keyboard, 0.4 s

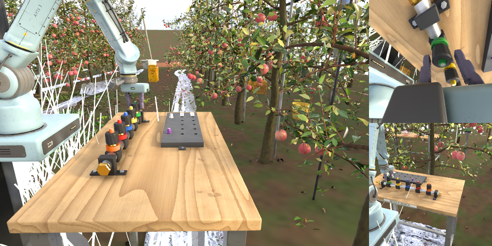R -221 213 933, 0 100 -1, 97 0 -23, 43. Camera 1155, 0 30 95, 100 0 0

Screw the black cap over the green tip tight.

> d5 s15 q49
